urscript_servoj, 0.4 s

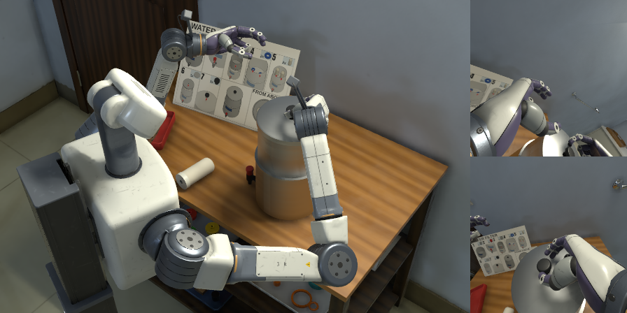R joints 67 21 -42 107 60 -75 78, 551 57 348, -9 76 -64, 99 12 0, 40, tips 16 21 124, 23 76 125, 6 76 125, -10 40 65, -21 39 59. L joints 35 36 12 127 57 -74 88, 544 250 437, 48 -86 -15, -87 -48 -4, 61, tips 15 -9 124, 24 -84 125, 6 -85 125, -10 -40 66, -21 -39 60. Torso joints 622. Camera -209 -939 1370, 36 63 -69, 86 -51 -2
servoj([1.1747, 0.3716, -0.7395, 1.8729, 1.0414, -1.3100, 1.3628]) # right
rq_move(149) # right
set_thumb([0.016, 0.021, 0.124]) # right
set_index([0.023, 0.076, 0.125]) # right
set_middle([0.006, 0.076, 0.125]) # right
set_ring([-0.010, 0.040, 0.065]) # right
set_little([-0.021, 0.039, 0.059]) # right
servoj([0.6193, 0.6328, 0.2031, 2.2087, 0.9928, -1.2835, 1.5321]) # left
rq_move(93) # left
set_thumb([0.015, -0.009, 0.124]) # left
set_index([0.024, -0.084, 0.125]) # left
set_middle([0.006, -0.085, 0.125]) # left
set_ring([-0.010, -0.040, 0.066]) # left
set_little([-0.021, -0.039, 0.060]) # left
set_torso([0.622])

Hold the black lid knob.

servoj([1.1614, 0.3643, -0.7506, 1.8771, 1.0213, -1.3005, 1.3692]) # right
rq_move(126) # right
set_thumb([0.015, 0.015, 0.124]) # right
set_index([0.024, 0.078, 0.125]) # right
set_middle([0.006, 0.079, 0.126]) # right
set_ring([-0.010, 0.040, 0.066]) # right
rq_move(92) # left
set_thumb([0.015, -0.008, 0.124]) # left
set_middle([0.006, -0.086, 0.125]) # left
